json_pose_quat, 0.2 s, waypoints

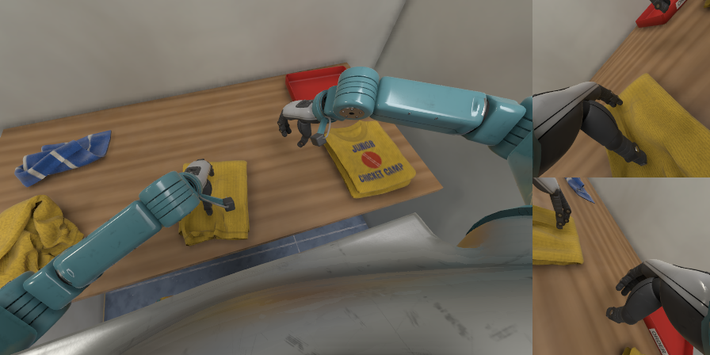R 451 -204 112, 0 0 -100, 91 42 0, 36, tips 15 21 124, 21 72 125, 4 72 125. L 397 47 58, 1 0 -100, -98 18 -1, 96, tips 15 12 123, 21 -98 126, 3 -106 125. Base. Head -18 61. Camera 122 -20 565, 45 -15 -88, -31 -95 0
{"right": {"position": [0.451, -0.204, 0.112], "rotation": [0.000, 0.537, 0.844, -0.001], "gripper": 0.036, "thumb": [0.015, 0.021, 0.124], "index": [0.021, 0.072, 0.125], "middle": [0.004, 0.072, 0.125]}, "left": {"position": [0.397, 0.047, 0.058], "rotation": [0.002, -0.639, 0.769, -0.004], "gripper": 0.096, "thumb": [0.015, 0.012, 0.123], "index": [0.021, -0.098, 0.126], "middle": [0.003, -0.106, 0.125]}, "base": [0.000, 0.000, 0.000], "head": [-0.317, 1.072]}

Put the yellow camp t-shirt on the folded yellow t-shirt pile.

{"right": {"thumb": [0.015, 0.021, 0.125]}, "left": {"position": [0.410, 0.056, 0.074], "rotation": [-0.014, -0.596, 0.803, 0.021], "thumb": [0.015, 0.011, 0.123], "index": [0.021, -0.105, 0.125], "middle": [0.004, -0.106, 0.125]}}
